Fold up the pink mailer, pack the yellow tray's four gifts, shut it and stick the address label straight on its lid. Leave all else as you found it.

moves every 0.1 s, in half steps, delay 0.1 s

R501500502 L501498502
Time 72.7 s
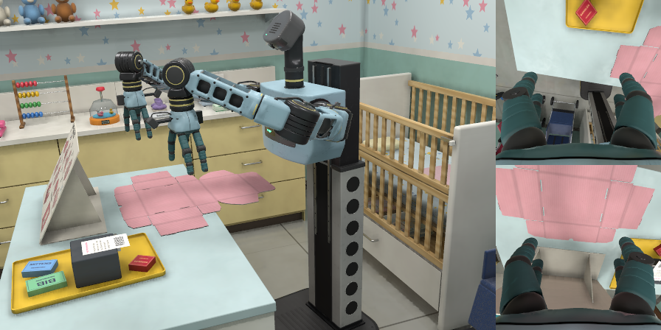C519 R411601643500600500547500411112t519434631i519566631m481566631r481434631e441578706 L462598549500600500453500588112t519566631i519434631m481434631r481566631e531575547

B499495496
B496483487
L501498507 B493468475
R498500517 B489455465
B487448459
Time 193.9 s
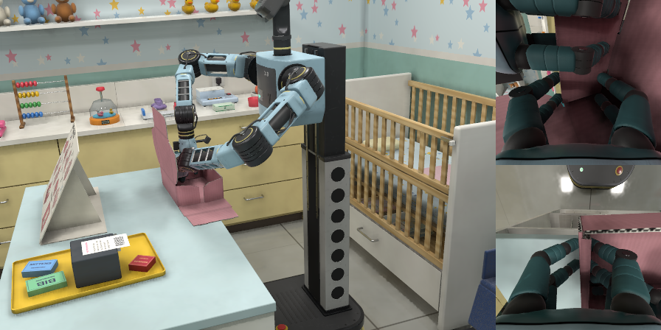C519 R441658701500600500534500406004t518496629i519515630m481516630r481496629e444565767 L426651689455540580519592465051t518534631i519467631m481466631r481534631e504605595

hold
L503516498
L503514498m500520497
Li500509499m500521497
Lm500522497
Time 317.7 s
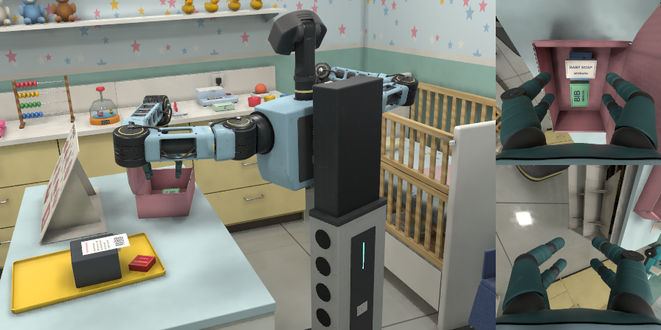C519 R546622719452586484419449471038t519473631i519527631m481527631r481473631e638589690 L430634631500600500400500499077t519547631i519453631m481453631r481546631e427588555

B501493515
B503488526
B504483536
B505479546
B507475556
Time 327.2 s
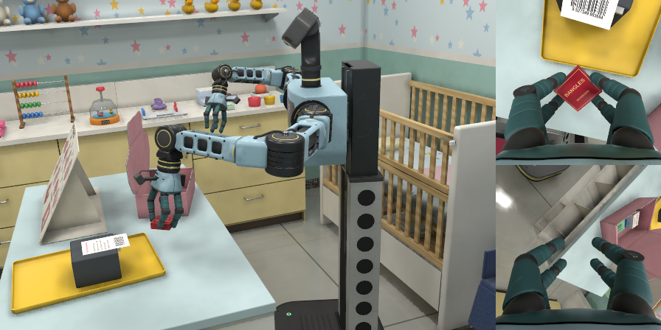C519 R466622725483586453471450419038t519473631i519527631m481527631r481473631e545589778 L440637557482597486439500579032t519524630i519475631m481472631r481527631e518589530

L428490639497436502500
L439494646495436504500
L464496652498436504500
L490496657498438504500
L511498658500440503500
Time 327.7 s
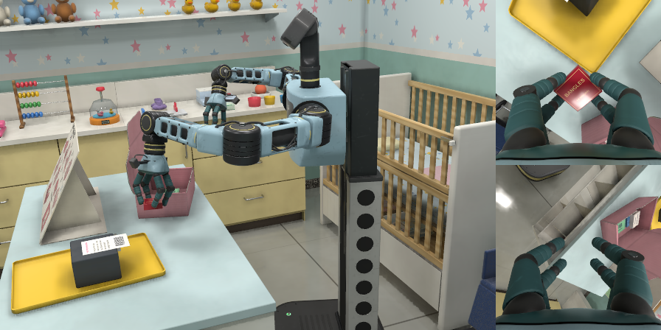C519 R465623725483586453471450419038t519473631i519527631m481527631r481473631e545589778 L429636586489597478411501545032t519524630i519475631m481472631r481527631e494587548

L521498658501442502500e434492601
L521500658501448502500
L514502659503456500500
L504506659504466499500
L493508657506474501500
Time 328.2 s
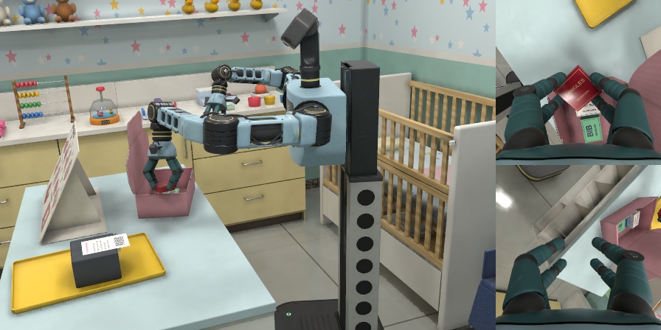C519 R465623726483586453471450419038t519473631i519527631m481527631r481473631e546589778 L433636618497597475401500512032t519524630i519475631m481472631r481527631e482586571

L487508657507480499500
L482508653508484501500
L484508636507488502500
L487506614507490502500
L492504572
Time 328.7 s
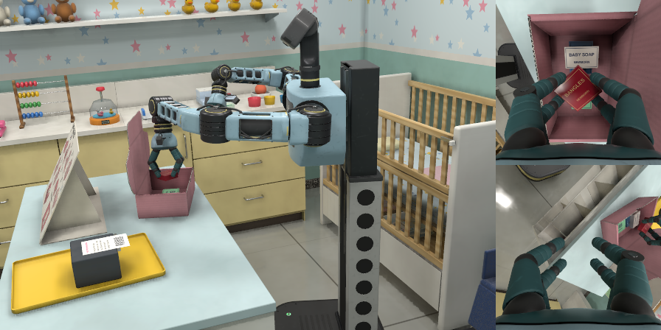C519 R465623726483586453471450419038t519473631i519527631m481527631r481473631e545589778 L430638645501598478400501501032t519524630i519475631m481472631r481527631e479587595

L497502535
hold
hold
hold
L502498499
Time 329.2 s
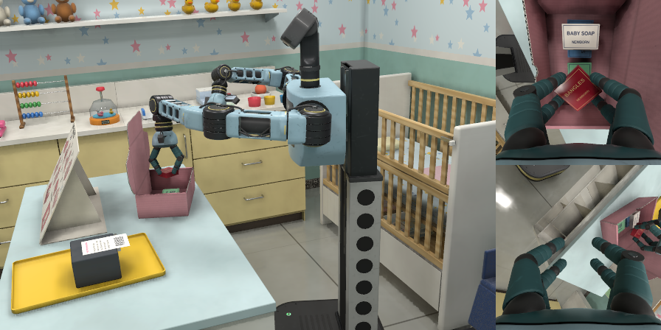C519 R465622725483586453471449419038t519473631i519527631m481527631r481473631e545589778 L429638652501598480400500499032t519524630i519475631m481472631r481527631e480588605

Lt499489497i501519494m501518495r501480493
L499512498497500502500
L496538498493498501500
L494568499490498500500
L497590500
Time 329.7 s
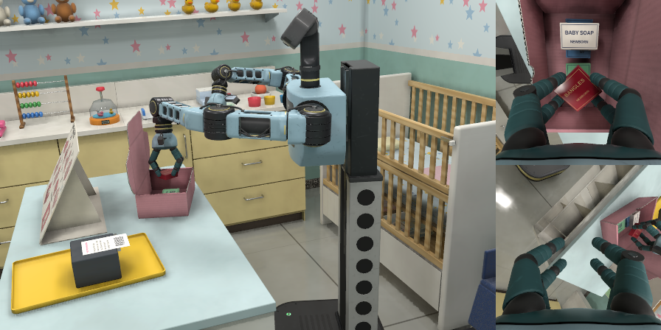C519 R465622725483586453471449419038t519473631i519527631m481527631r481473631e546589778 L428642652500598478400500498032t519524630i519475631m481472631r481527631e480588607

L499588498
L500568497498500501500
L503542498
hold
hold
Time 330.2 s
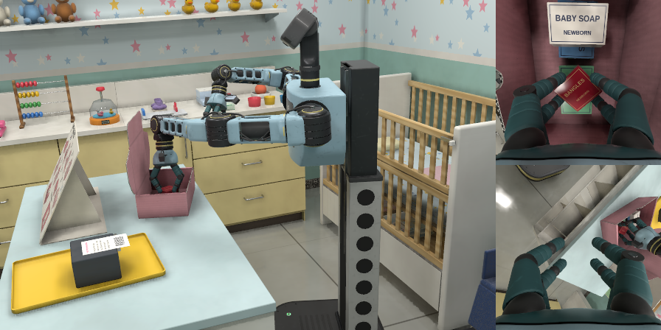C519 R465623725483586453471449419038t519473631i519527631m481527631r481473631e545589778 L428656652501597475400500498032t519524630i519475631m481472631r481527631e482596611

hold
hold
R487494490502486506500t500497500i500503500m500503500r500497500 Lt500495499i500510498m500509499r500490498
R471490479505470514500 Lt500499500i500501500m500500501r500500501
R454484470507454522500m500503500r500497500 Lt500502500i500498500m500498500r500502500
R443480463511444527500 L502496496t500504500i500496500m500496500r500504500
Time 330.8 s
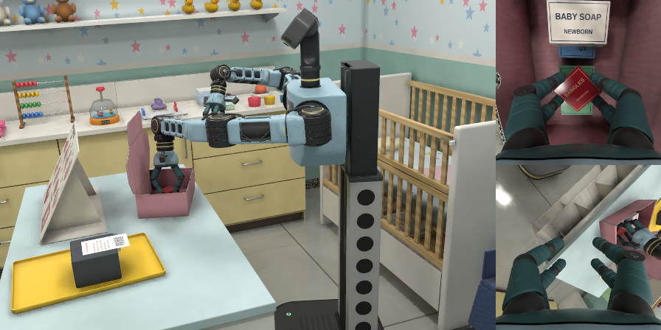C519 R463622724483586452481450416042t519471631i519529631m481529631r481471631e540590778 L428656652500597475400500498035t519525631i519474631m481470631r481528631e481596611

R438478459512438531500 L502472496t500509500i500492500m500493500r500507500
R437478458512436531500 L502438496t500510500i500491500m500492500r500508500
R437478455510436533500 L504402495500500503500t500506500i500494500m500496500r500504500
R437478455510436533500 L505376491502500509500i500498500m500501500r500501500
R436476456511436534500 L509360483506502521500r500499500
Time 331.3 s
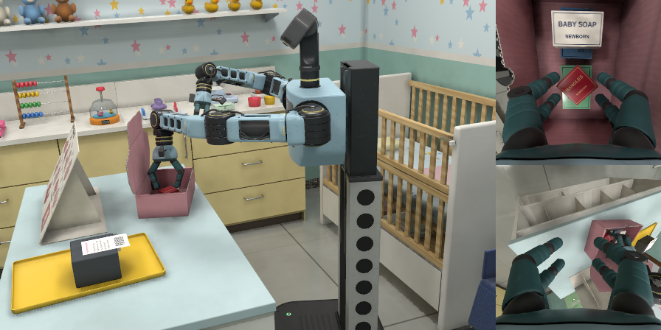C519 R451618717487587452523456413043t519470631i519530631m481530631r481470631e525592775 L428649652500597475400499498054t519535631i519465631m481463631r481536631e481592610

R436476456513436533500 L514350472511504534500
R436476456513436533500 L517346464516506546500
R437478455513436533500 L518344458518508552500
R436478456511436534500 L518344458519508554500
R437478458511436534500 L517342459520506555500
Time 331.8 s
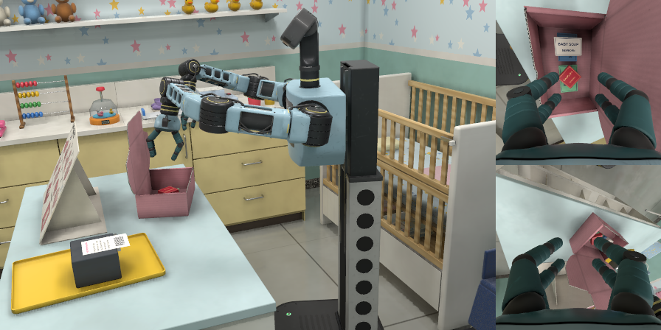C519 R437614708489588454571474434043t519470631i519530631m481530631r481470631e505593764 L429617647473595485404472500054t519535631i519465631m481465631r481535631e481575586

R435478459512436531500 L512344460520506555500
R435478459513436533500 L498352461518506552500
R436478456513436533500 L456382473513506540500
R437478458511436534500 L413420486508504527500
R443482463510444530500 L390456499
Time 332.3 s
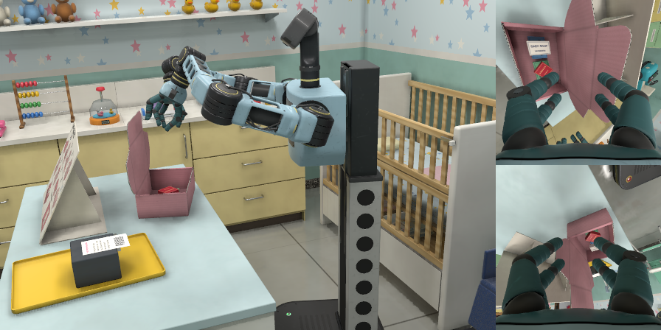C519 R425610701490589456594494467043t519470631i519530631m481530631r481470631e494591754 L428590640443582497418443499054t519535631i519465631m481465631r481535631e486567574

R452486471508454524500 L394478504
R470490480505470516500 L430490504
L464496500
L489498499
hold
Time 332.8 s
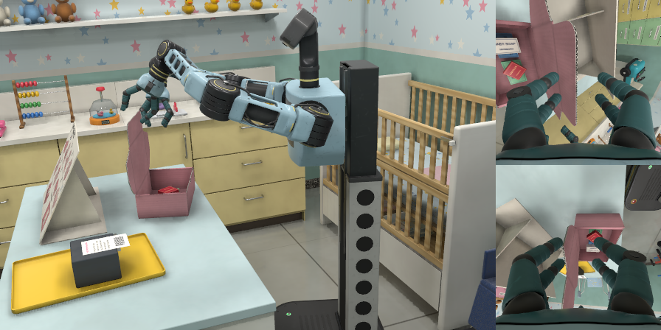C519 R415607696491590457600509497043t519470631i519530631m481530631r481470631e487587744 L410585641439579499421439499054t519535631i519465631m481465631r481535631e484566581

R502498499501500502500
hold
hold
L502514499500500497500t500498500i500503499m500503499r500497499
L502530499501500494500t500493500i500510499m500510499r500490499
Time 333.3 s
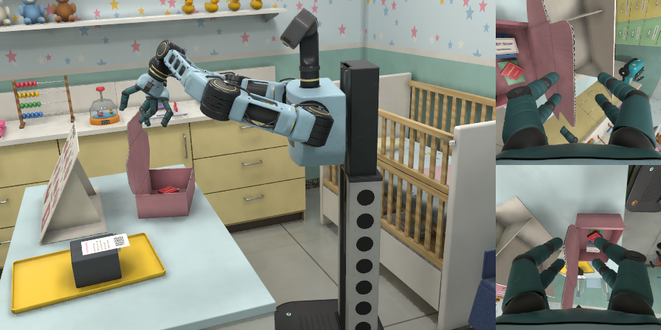C519 R415607696490590458599510498043t519470631i519530631m481530631r481470631e487587744 L410585641439579499421439499054t519535631i519465631m481465631r481535631e484567582

L502548499501500489500t500497500i500504500m500504500r500496500
L502558499502500486500t500492499i500511498m500511498r500489498
L500558497502500486500t500501500i500498500m500498500r500502500
L500550497500500487500r500503501
L502532499
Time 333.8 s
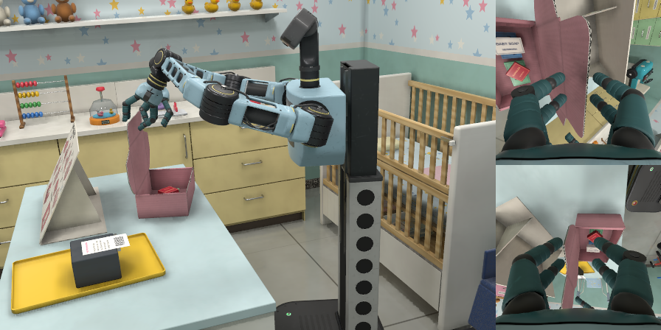C519 R415607696490590458599510498043t519470631i519530631m481530631r481470631e487587744 L409595641445583499417445498040t519529630i519473630m481473630r481527630e482571582

hold
hold
Lr500501500
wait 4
L503498498
hold
hold
Lt500495500i500505500m500504500r500495500
hold
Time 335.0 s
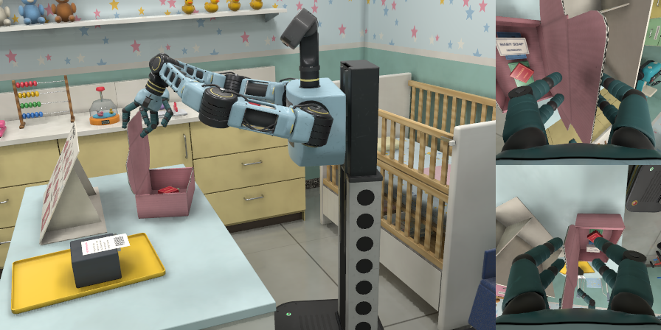C519 R415607696490590458599510498043t519470631i519530631m481530631r481470631e487587744 L410598641447585499415447499046t519531631i519469631m481469631r481531631e482572582

Lt500495500m500504500r500495500
L503500498t500495500i500505500m500504500r500495500
Lt500496500m500504500r500495500
Lt500496500i500505500m500504500r500495500
Lt500496500i500504500m500504500r500495500
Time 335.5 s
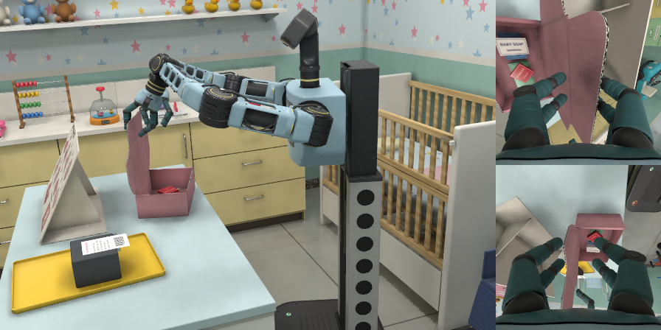C519 R415607696490590458599510498043t519470631i519530631m481530631r481470631e487587744 L410598641447585499415447499032t519523631i519476631m481475631r481524631e482572582

Lt500496500i500504500m500504500r500495500
Lt500496500i500504500m500504500r500495500
Lt500496500i500504500m500504500r500495500
Lt500496500i500504500m500504500r500495500
Lt500496500i500504500m500504500r500495500
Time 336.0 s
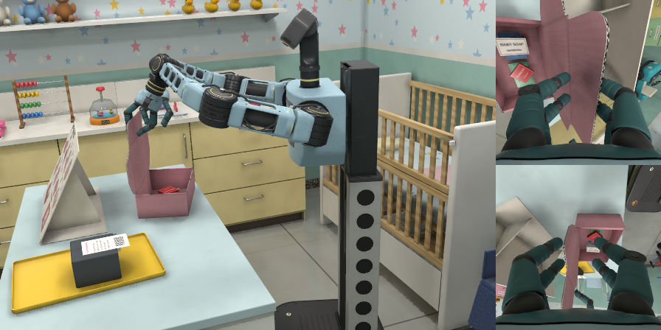C519 R415607696490590458599510498043t519470631i519530631m481530631r481470631e487587744 L410598641447585499415447499020t519517631i519482631m481481631r481517631e482572582

Lt500496500i500504500m500504500r500495500
Lt500496500i500504500m500504500r500495499
Lt500496500i500504500m500504500r500495499
Lt500496500i500504500m500504500r500495500
Lt500496500i500504500m500504500
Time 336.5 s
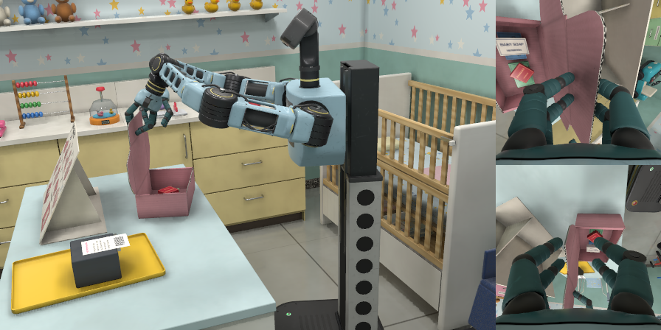C519 R415607696490590458599510498043t519470631i519530631m481530631r481470631e487587744 L410598641447585499415447499008t519511631i519487631m481486631r481511631e482572582

Lt500496500i500504500m500504500r500496500
Lt500501500i500499500m500504500r500501500
Lt500497498i500506497m500505498r500494497
Lt500491495i500515493m500513494r500485492
Lt500485493i500522489m500520489r500477487
Lt500485493i500522488m500521488r500477487
hold
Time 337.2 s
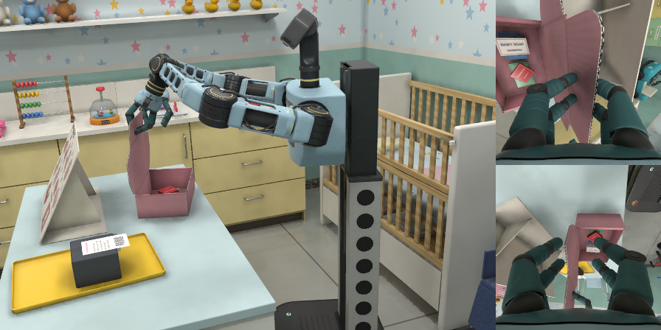C519 R415607696490590458599510498043t519470631i519530631m481530631r481470631e487587744 L410598641447585499415447499000t519507630i519491630m481491630r481507630e482572582

hold
hold
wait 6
L513500497501500504500
L530504500501500507500
L544510498499500516500
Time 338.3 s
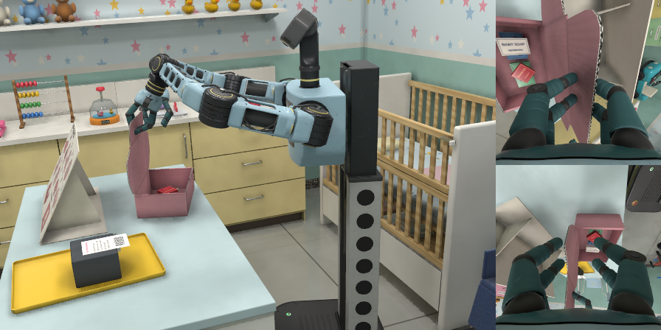C519 R415607696490590458599510498043t519470631i519530631m481530631r481470631e487587744 L410598641447585499415447498000t519507630i519492630m481491630r481506630e482572580

L547514499500500526500
L542518498498500537500
L529520498499500544500
L519524498498500550500
L512526499499500551500
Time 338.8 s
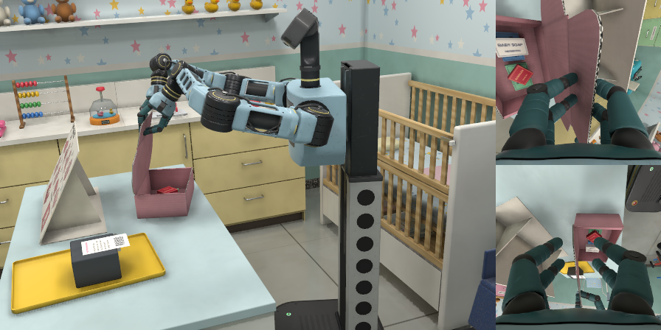C519 R416607696490590458599510498043t519470631i519530631m481530631r481470631e487587744 L417599641432573498427432499000t519507630i519492630m481492629r481506630e484573573

L503528498499502551500i500519490m500519490
L495530496499502551500i500518491m500517491
L485532497498500552500
L476536498498500552500i500518490m500517491
L470538498498500552500e491532507
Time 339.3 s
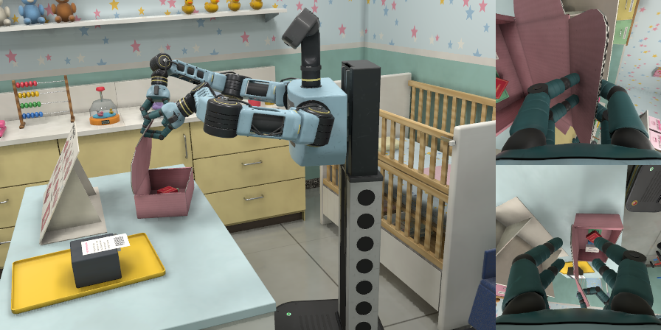C519 R416607696490590458599510498043t519470631i519530631m481530631r481470631e487587744 L418601641411545498455411499000t519508631i519495628m481495628r481508631e485577568

L466542501499502551500e494484528
L458546502499502551500e501416573
L446548499498502550500e507380626
L438542495497500542500e510396647
L438532492497500532500e508440628
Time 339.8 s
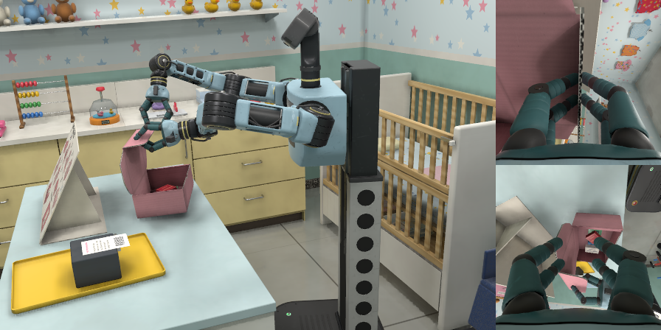C519 R415607695490590458599510498043t519470631i519530631m481530631r481470631e487587743 L411608642400510498490400499000t519508630i519495629m481494629r481508631e484570576

L457518493499500516500t499486493i500519489m500518489e508468585
L488502494500500497500
L516488495501500482500
L535478496501498472500
L538474496500498467500
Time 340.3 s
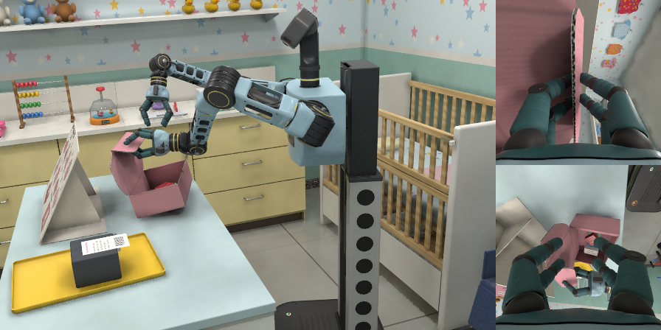C519 R415607696490590458599510498043t519470631i519530631m481530631r481470631e487587744 L404610641400500499500400500000t518508630i519494629m481494629r481508631e487558591

L536476497500500470500
L526480498500500477500
L516488498t500487494i500520488m500519489r500478488
hold
L503498498500500497500
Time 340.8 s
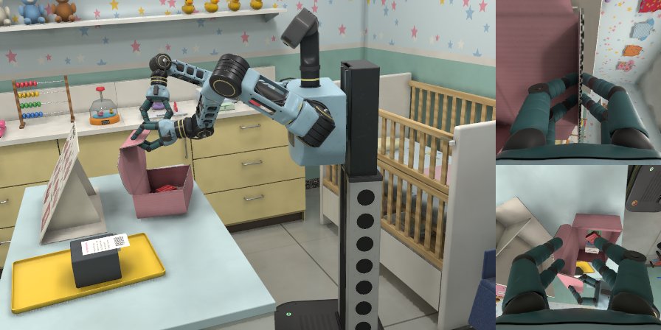C519 R415607696490590458599510498043t519470631i519530631m481530631r481470631e487587744 L410606641401516498484401500000t519508630i519494629m481494629r481507631e491551587

hold
hold
hold
Lt500490496i500516492m500515492r500483492
Lt500497499i500505498m500505498r500494498
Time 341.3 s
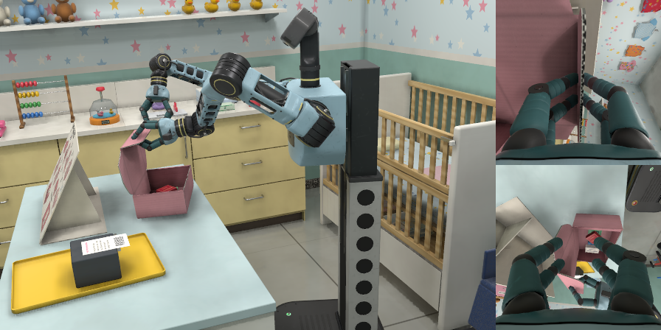C519 R415607696490590458599510498043t519470631i519530631m481530631r481470631e487587744 L410606641402517498483401500000t519508630i519494629m481494629r481508631e492551587

Lt500501500i500499500m500499500r500501500
Lt500503500i500497500m500497500r500503500
Lt500504499i500495500m500495500r500504499
Lt500517500i500482501m500481501r500518499
Lt500520500i500479501m500479501r500520499
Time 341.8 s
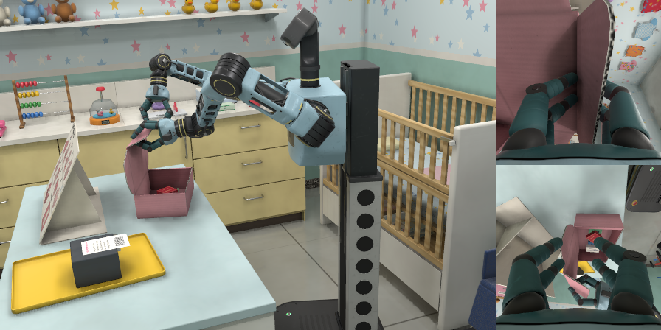C519 R415607696490590458599510498043t519470631i519530631m481530631r481470631e487587744 L410606641402517498483402500012t519516631i519487630m481487629r481515631e492551586

Lt500514500i500483501m500483501r500516500
Lt500506500m500491501r500507500
hold
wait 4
L504496499
L517484499499500496500e513484497
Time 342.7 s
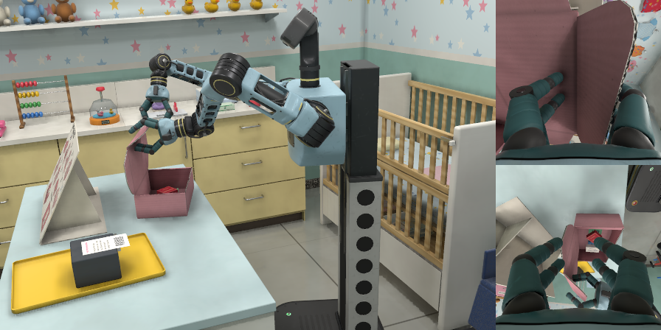C519 R415607696490590458599510498043t519470631i519530631m481530631r481470631e487587744 L410606641402517498483401500043t519530631i519471631m481470631r481530631e492551587

L533468500500500490500e527470489
L553448500501500484500e543454477
L568434496503500478500e555446463
L575430480504502466500
L573436454510504454500
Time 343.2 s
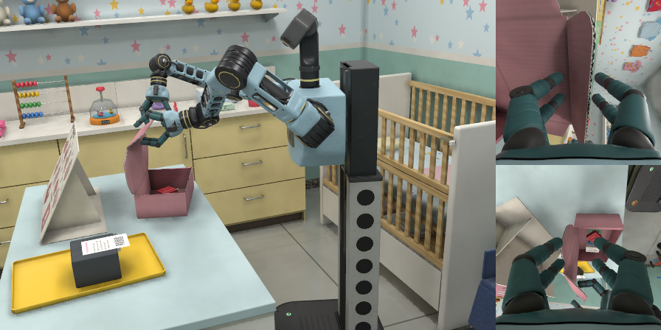C519 R415607696490590458599510498043t519470631i519530631m481530631r481470631e487587744 L418599641403526498474403499044t519530631i519471631m481470631r481530631e500543581

L558458415516508439500e566504353
L540480378525512428500e562542328
L522498356530514421500
L506510354535516417500
L479522375535516417500
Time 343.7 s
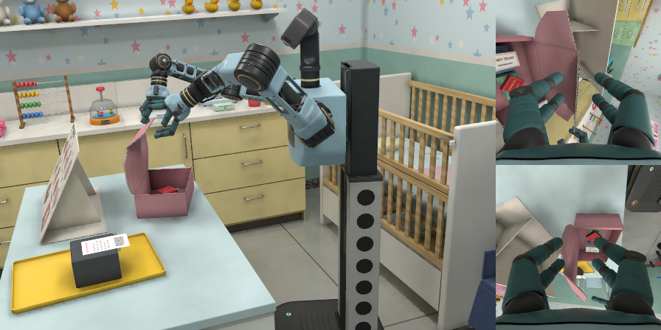C519 R415607696490590458599510498043t519470631i519530631m481530631r481470631e487587744 L427593624420560507439421492044t519530631i519471631m481470631r481530631e510545557

L450536400535516417500
L421546424533516419500
L406552441534514423500
L413548456530512434500
L426542466524510446500
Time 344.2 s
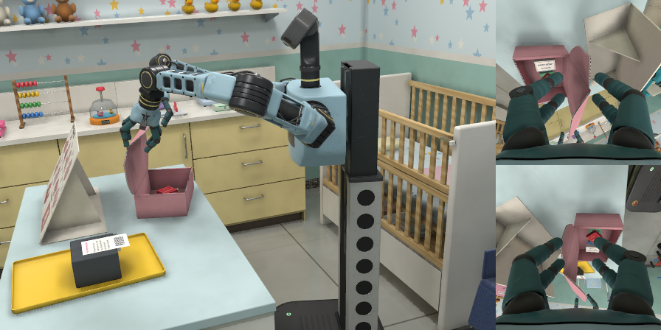C519 R415607696490590458599510498043t519470631i519530631m481530631r481470631e487587744 L415602603472591532404474488044t519530631i519471631m481470631r481530631e497562555

R506498501 L449530476518508461500
L473518488511504479500
hold
hold
hold
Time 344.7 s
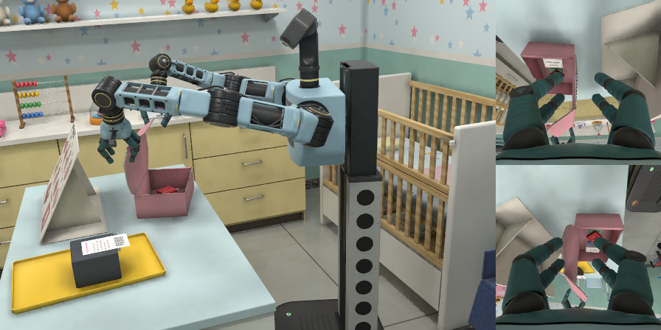C519 R415607696490590458599510498043t519470631i519530631m481530631r481470631e487587744 L407607600494591542400498491044t519530631i519471631m481470631r481530631e486570569

hold
R483504488t500503500i500497500m500497500r500503500 L511510504499498506500t500496500i500503500m500503500r500497500
R467512477500498497500t500507498i500489497m500490498r500510498 L521524511500498510500i500506499m500506499r500494499
R457524465t500502500i500497500m500497500r500503500 L522538518500498510500i500502500m500503500r500497500
R458538456500498497500t500509498i500486497m500487497r500513497 L516546521t500494499i500509499m500510498r500491498
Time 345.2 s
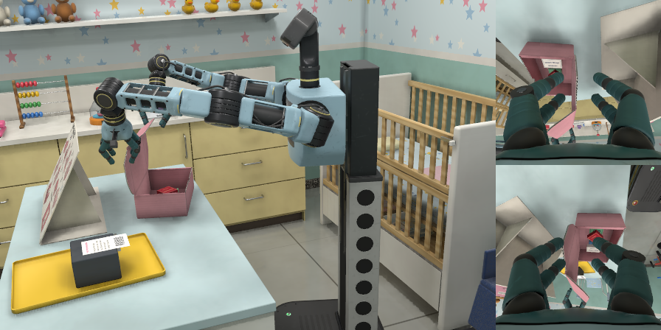C519 R413608695490590458600509498037t519473631i519526631m481527631r481473631e486587741 L407609601492591541401495490039t519528631i519473631m481472631r481528631e488569566

R470552458t500498501i500503501m500502501r500498501 L506552524t500499500i500499500m500499500r500500501
R479562463m500504501 L498554527t500501501i500498501
R490562470 L497548525t500503501m500496501
R497550477 L499540521r500502500
R502534483 L503526513
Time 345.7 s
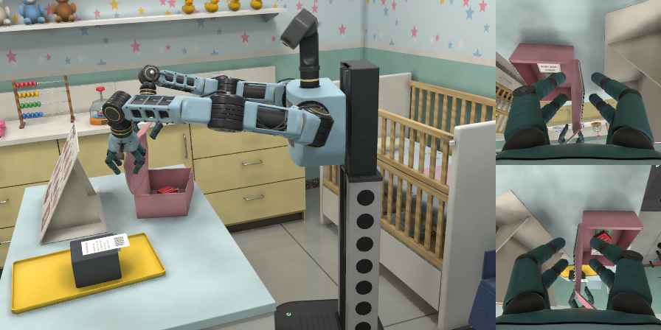C519 R407618687493590458600508499035t519474631i519525631m481525631r481475631e482589732 L408619605489590542401493490036t519526631i519474631m481474631r481525631e489572561

Rr500499500
hold
L503500500
hold
hold
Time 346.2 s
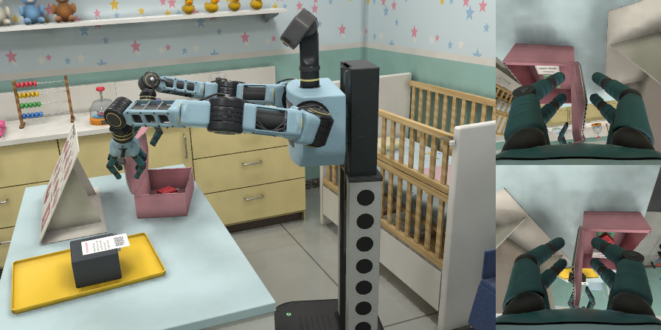C519 R406622685492590458600508499037t519473631i519526631m481526631r481474631e482591732 L408622607489590542401493490037t519527631i519474631m481473631r481526631e488573562

hold
hold
R502498503
L504498502
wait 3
Rt500505500i500495500m500495500r500505500 Lt500494500i500505500m500505500r500495500
hold
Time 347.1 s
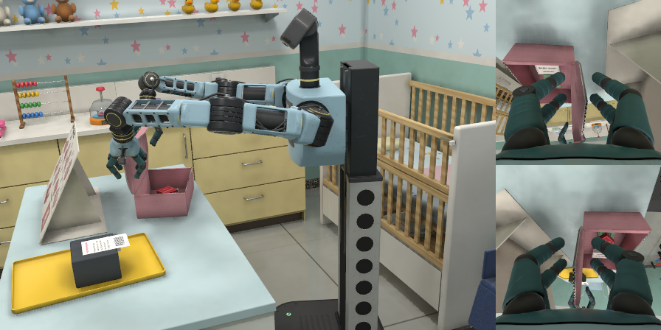C519 R406622685492590458600508499037t519473631i519526631m481526631r481474631e482591732 L408622607489590542401492490037t519527631i519474631m481473631r481526631e488573562

Rt500505500i500495500m500495500r500505500 Lt500494500i500505500m500505500r500495500
Rt500505500i500495500m500495500r500505500 Lt500494500i500505500m500505500r500495500
Rt500505500i500495500m500495500r500505500 Lt500494500i500505500m500505500r500495500
Rt500505500i500495500m500495500r500505500 Lt500494500i500505500m500505500r500495500
Rt500505500i500495500m500495500r500505500 Lt500494500i500505500m500505500r500495500
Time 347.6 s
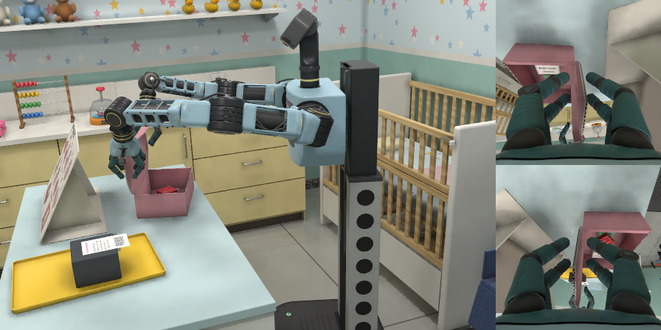C519 R406622685492590458600508499020t519482631i519518631m481519631r481482631e482591732 L408622607489590542401492490019t519516631i519481631m481481631r481519631e488573562

Rt500505500i500495500m500495500r500505500 Lt500494500i500505500m500505500r500495500
Rt500505500i500495500m500495500r500505500 Lt500494500i500505500m500505500r500495500
Rt500506500i500495500m500495500r500505500 Lt500494500i500505500m500505500r500495500
Rt500506500i500495500m500495500r500505500 Lt500494499i500505500m500505500r500495500
Rt500506500i500495500m500495500r500505500 Lt500500499i500505500m500505500r500495500
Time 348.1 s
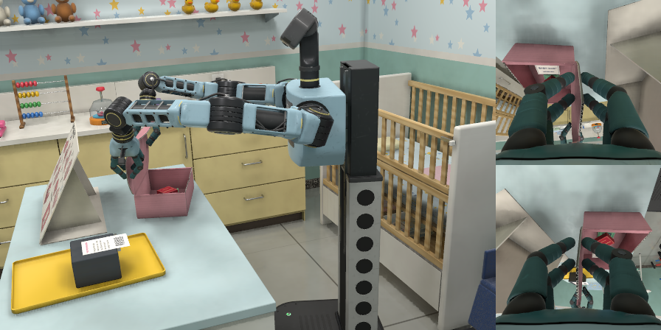C519 R406622685492590458600508499007t519489631i519512631m481512631r481488631e482591732 L408622607489590542401492490005t519508632i519488631m481488631r481512631e488573562

Rt500505500i500495500m500495500r500505500 Li500505500m500505500r500495500
Rt500501500i500500499m500499500r500505500 Li500500499m500499500r500495500
Rt500506497i500492496m500493497r500506497 Lt500494498i500506497m500506497r500495497
Rt500513493i500480490m500481490r500517491 Lt500486494i500517491m500517491r500483491
Rt500519489i500470482m500471482r500526483 Lt500481490i500528483m500528483r500474483
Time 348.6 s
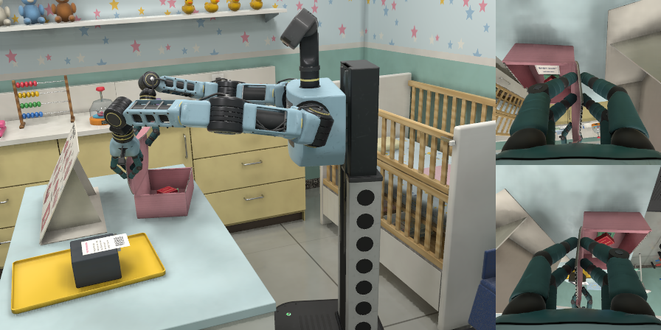C519 R406622685492590458600508499000t519494631i519509631m481509631r481494631e482591732 L408622607489590542401493490000t519507631i519492631m481491631r481507631e488573562

Rt500520487i500469480m500470480r500527481 L503498500t500481489i500530481m500530481r500473482
Rt500520488i500470481m500471481r500527482 Lt500481489
Lm500528482r500473482
Rt500519489
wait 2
R510498500500512500500 L508498501500488500500
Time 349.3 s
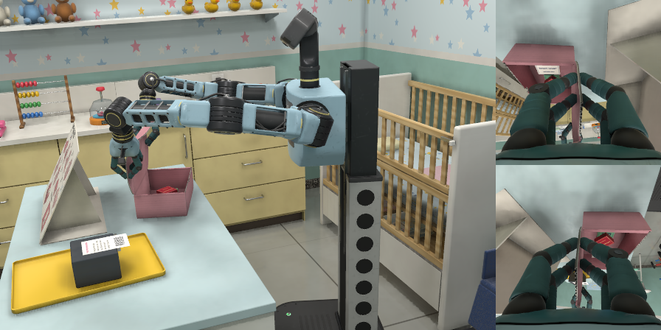C519 R406622685492590458600508499000t519495630i519508631m481507631r481494630e482591732 L408622607489590542401493490000t519506630i519493630m481493630r481506630e488573562

R517498499499524498500 L517498502501476502500
R526498498499538498500 L524498504503464500500e528476468
R530498497497546500500 L531498507503456500500
R532500495497552500500e526510553 L531500507503450498500
R531500494496554498500e522502544 L530500510503448498500
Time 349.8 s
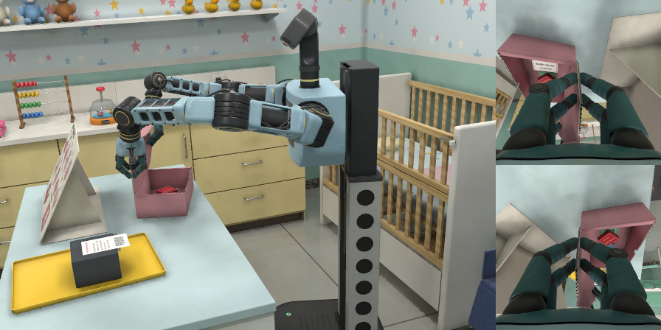C519 R409622685484590460597508478000t519495631i519507631m481507631r481494630e484593738 L411622607481590539405492471000t519506630i519493630m481493630r481506630e492570557

R531500491493554498500 L530500512506448498500
R530500490492554496500 L528502514509448498500
R530502487490554497500 L529502515512448499500e524488482
R529502485489554499500 L528502516512448499500e519494482
R526502485488554497500 L526504518512448499500e515502483
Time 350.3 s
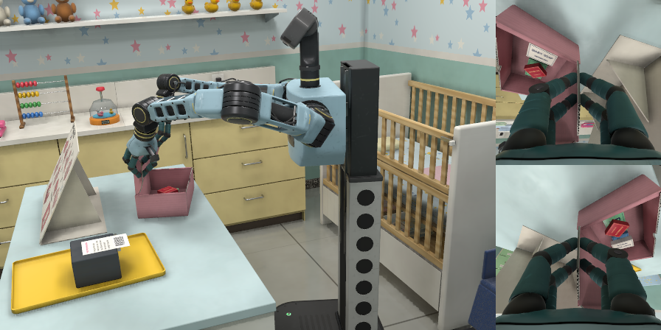C519 R415623683469589466580505441000t519495631i519507631m481507631r481494630e490594748 L417623610467588533424496436000t519506630i519493630m481493630r481506630e499563551

R525502483486552498500 L522504518514448499500e512500486
R524502482483552498500 L520504520517450499500e510500490
R521502481482552499500 L519504521518450501500e507504489
R520504480479552499500 L519504521520452500500
R518502478479550499500 L517504522520452500500e504502495
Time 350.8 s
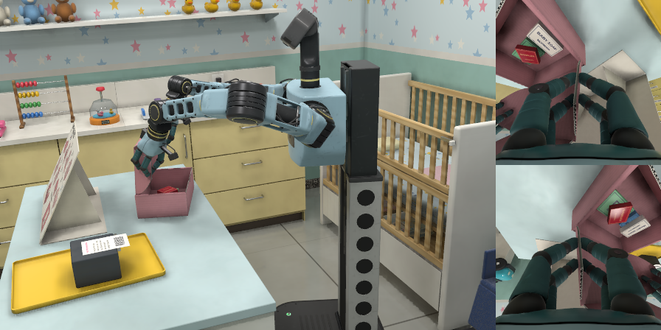C519 R419623680459586470557498418000t519495630i519507631m481507631r481495630e492595751 L420623612458586529448503415000t519505630i519493630m481493630r481506630e502563549

R518502478477550500500 L516504523521452501500e501506494
R516502478477550503500 L513504523522452503500
R513502477475548504500 L513504523524452504500m500529481r500474483
R513504477476546506500 L513506523523454507500e496514495
R517508482474538512500 L516510518522464516500e501528484
